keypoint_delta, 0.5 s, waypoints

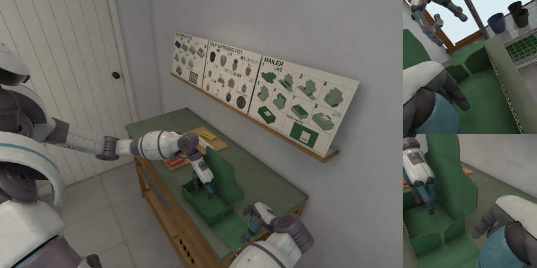R 160 765 523, -49 86 14, 24 -2 97, 63, tips 22 1 154, 22 114 155, 8 55 93. L 2 817 744, -1 100 1, -72 -1 70, 40, tips 21 -17 153, 22 -99 154, 8 -54 93. Base. Camera 866, 0 55 84, 100 1 0

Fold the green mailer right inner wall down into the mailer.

R496502493548520515508506480t500512500i500487500m500500500 L498541500499500502505500496t500500500i500500500m500500500 B500500500
